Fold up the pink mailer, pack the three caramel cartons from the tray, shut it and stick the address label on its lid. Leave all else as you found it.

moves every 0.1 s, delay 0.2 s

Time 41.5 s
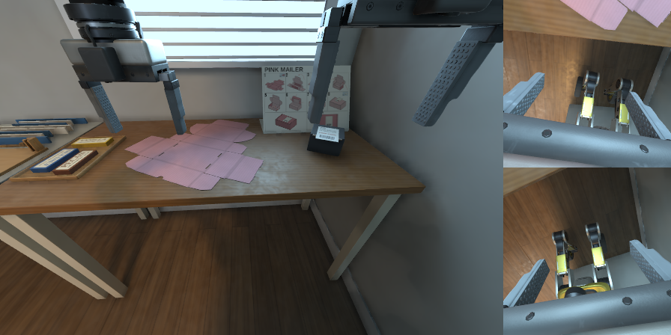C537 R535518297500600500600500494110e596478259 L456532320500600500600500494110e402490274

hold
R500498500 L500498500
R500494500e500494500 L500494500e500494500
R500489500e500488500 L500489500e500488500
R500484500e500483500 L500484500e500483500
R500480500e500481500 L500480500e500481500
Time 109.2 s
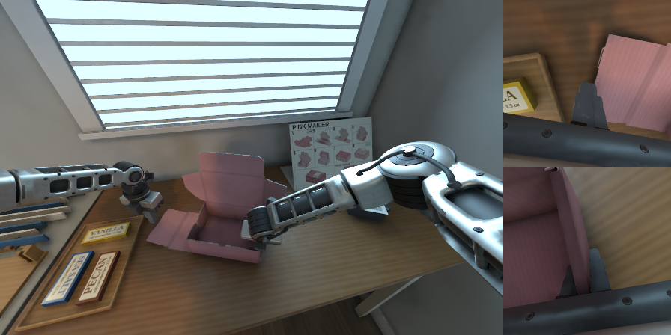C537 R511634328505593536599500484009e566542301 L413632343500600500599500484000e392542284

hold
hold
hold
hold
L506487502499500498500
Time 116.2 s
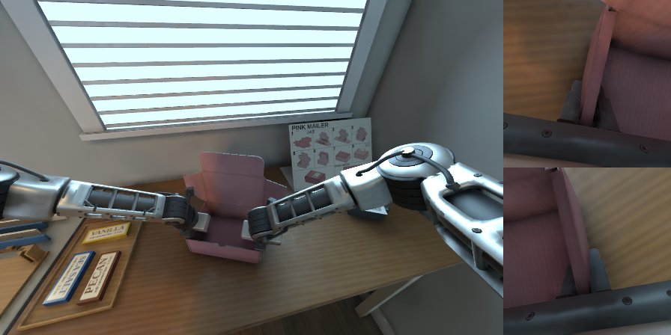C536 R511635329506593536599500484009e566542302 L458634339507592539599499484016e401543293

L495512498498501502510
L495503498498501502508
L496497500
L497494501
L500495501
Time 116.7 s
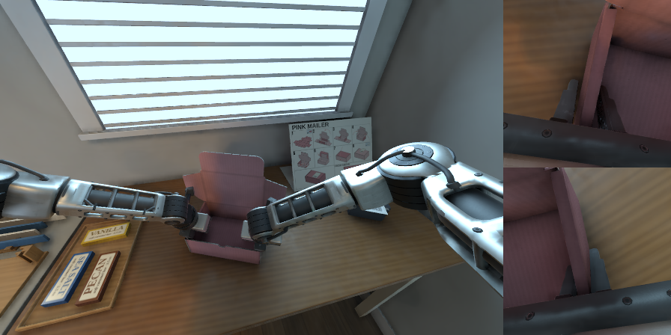C537 R511634328506593536599500484009e566542301 L458634338506593536599500483024e401542292

L500498501
hold
L499501502500500500476
hold
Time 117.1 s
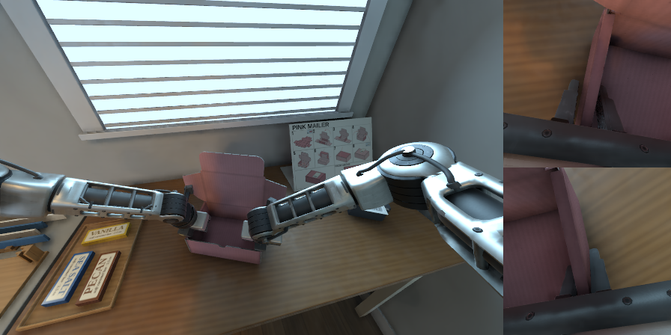C536 R511635328506593536599500484009e566542301 L457632338506593537599501483024e400541291

hold
L500501500500500500500
hold
hold
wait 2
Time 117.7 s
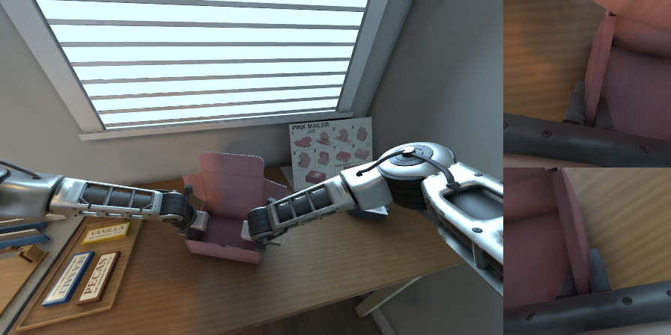C536 R511635328506593536599500484009e566542301 L457632338506593537599500483009e400541291

L500502501500500500508
L500503501
L500506501
L500508501
L500512501
L500516500
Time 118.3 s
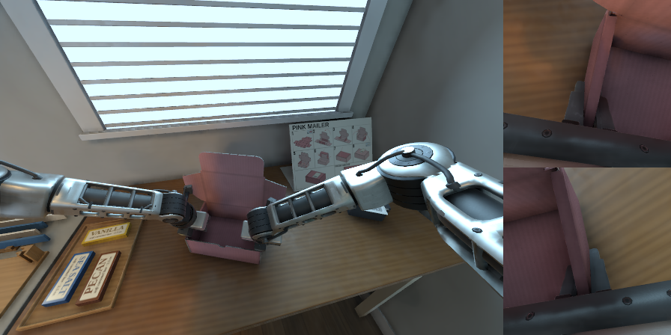C536 R511635329505593536599500484009e566542301 L457632338506593537599500484009e400541291

L500519500e506506504
L500518500
L500518500
L500519500
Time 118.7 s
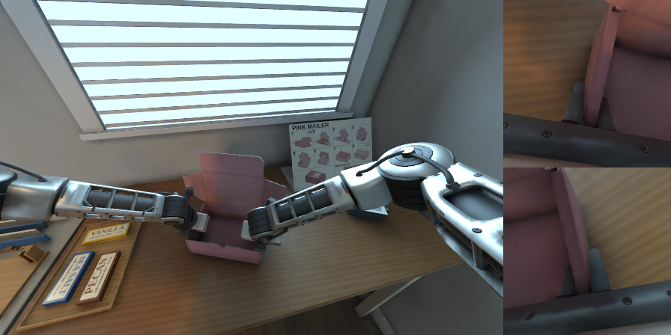C536 R511635329505593536599500484009e566542302 L457634339506592538599500484010e401542292

L500519500
hold
hold
R501514499 L500518500
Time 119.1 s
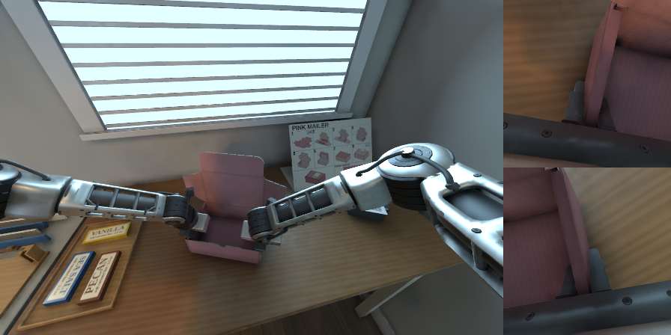C536 R511635329505593536599501484009e566542302 L457635339505593537599501484010e401542293

R501518499502500498521 L500518500500501500521
R504520499502500495500 L498518500501501503500
R506520499501500492500 L495518501502500506500
R506519499 L496518502502500505500
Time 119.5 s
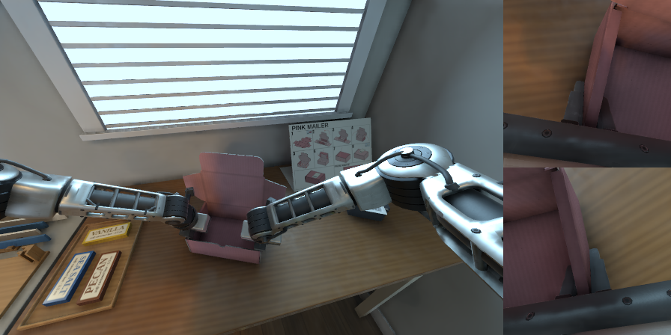C536 R511635329506593536599500484015e566542302 L457635339505593536599501484024e401543293

L497517501502500503500
hold
R504519500503501497500
hold
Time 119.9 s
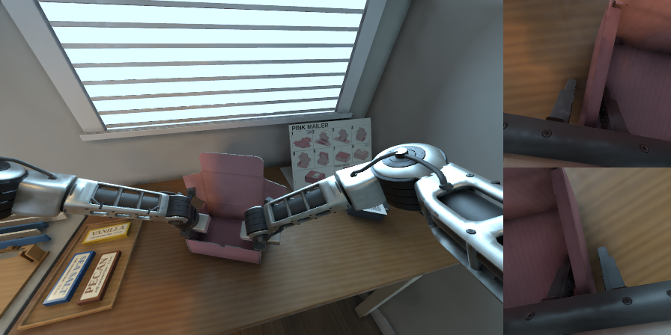C536 R511635329510593535599495484030e564542302 L456635339501593536598506483031e403542294

hold
R501498500504501501503 L500494501501499497503
R499477500504501504500 L503471500501499494500
R498458501505500503500 L503450502e484475489
R500451498e505483500 L500446498502502499500e487470489
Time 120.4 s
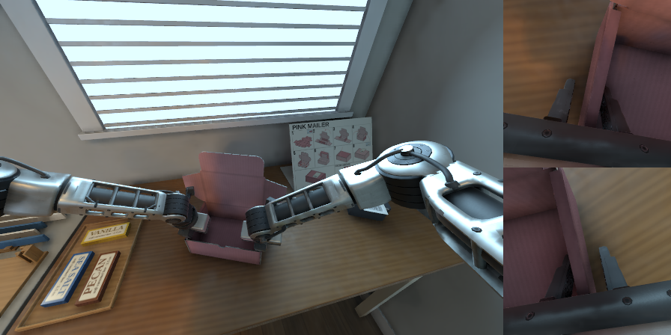C537 R512633327508594535599498484033e566541301 L456632337504594535599502483034e402541292

R508456494497500500500 L492462495499512502500
R517462488491500502500e523466493 L485479490496523505500
R526469482486500502497 L481489486495529507500
R533477476482500503500 L479495485495531507500
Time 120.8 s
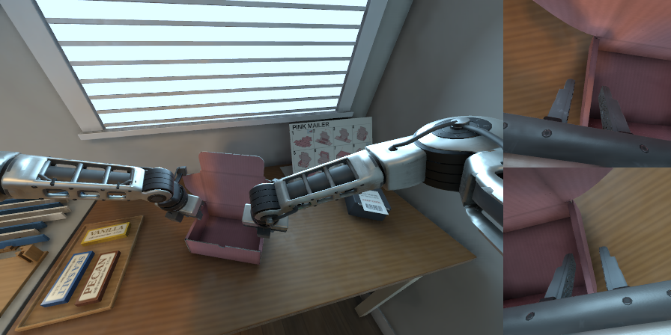C537 R514613326505594534599500484033e573531300 L455613336508594534596502471034e395530286

R536480474480500503500 L479498486495532507500
R534480476481500503500 L479498485495533508500e487505483
R520488485488500502500 L478498484495533508500e488508483
R506497494 L478498484495532507500
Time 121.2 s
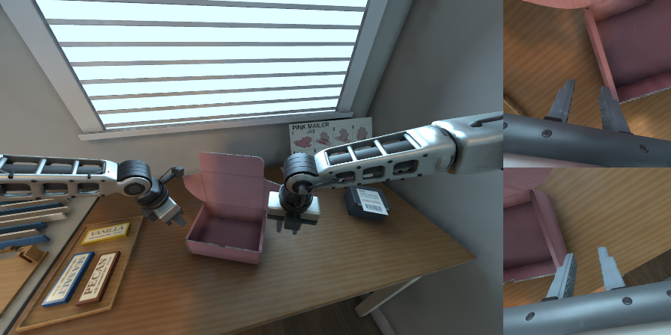C537 R528602316501600508599500484030e590521294 L445610329511597522571508430034e388527278

L477497486495532507500
L477497486495533508503
L477498485495533507500
L476499485496533506500
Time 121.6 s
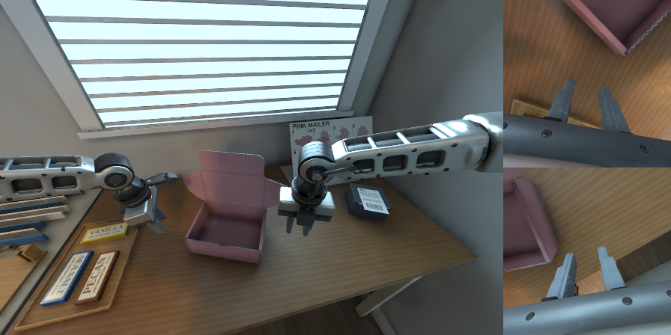C537 R531598313500600501599500484030e596520290 L436607322508599509528507404035e383528271

L474501485497533505500
L473502485498533505508
L472504485499533503500
L472506484499534502506
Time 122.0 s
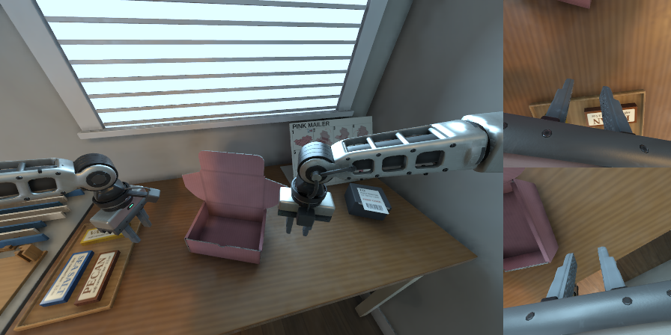C537 R531599313500600501599500484030e596520290 L425607316502600501478502403045e379529264

L471507484499534501500
L471507484500533500506
L471507485500533500500e494505471
L471507484500534500506
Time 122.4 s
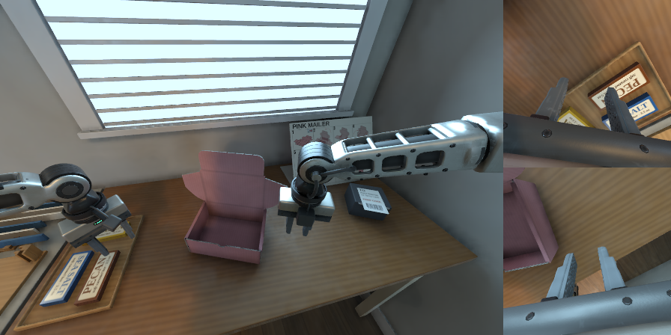C537 R531599313500600501599500484030e596520290 L412609309500600500433500426057e375532252

L470507484500534500500
L472507486500531501500
L484504492500520501500
L495501497500507500500
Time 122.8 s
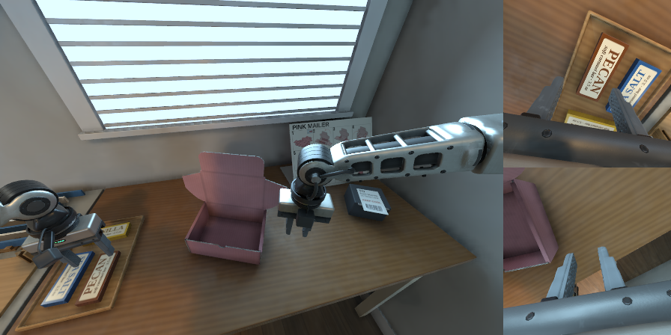C537 R531600313500600501599500484030e596521290 L399613301500600500405500468063e373536239

hold
hold
hold
hold
R501500499
